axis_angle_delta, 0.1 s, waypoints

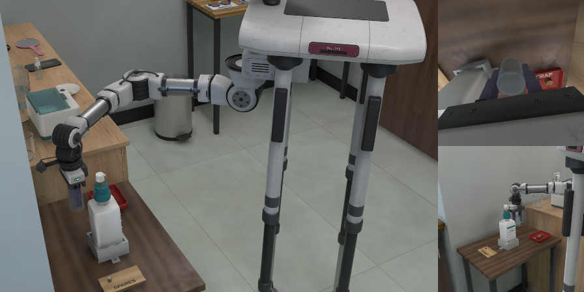R 708 355 127, 1 0 -100, 65 -76 1, 43. Base. Camera 26 1685 1204, 15 -84 -53, -98 -18 1

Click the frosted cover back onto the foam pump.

position: -1.3 0.8 8.6; rotation: -0.69 0.45 -0.56 0.4; gripper: 3.9
base: 0.0 0.0 0.0
